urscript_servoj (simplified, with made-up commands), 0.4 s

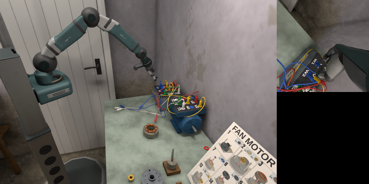R joints 21 47 88 14 -78, 659 -259 156, 8 -66 -75, 70 57 -43, 11, tips 18 29 106, 17 65 108, 6 44 75. Torso joints 754. Base. Camera -112 -967 657, 56 67 -49, 75 -66 -3
servoj([0.3622, 0.8182, 1.5374, 0.2454, -1.3684])
rq_move(227)
set_thumb([0.018, 0.029, 0.106])
set_index([0.017, 0.065, 0.108])
set_middle([0.006, 0.044, 0.075])
set_torso([0.754])
set_base([0.000, 0.000, 0.0000])

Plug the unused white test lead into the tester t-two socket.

servoj([0.3544, 0.8464, 1.4647, 0.5760, -1.4945])
rq_move(226)
set_thumb([0.017, 0.028, 0.106])
set_index([0.017, 0.066, 0.108])
set_base([0.000, 0.000, 0.0005])
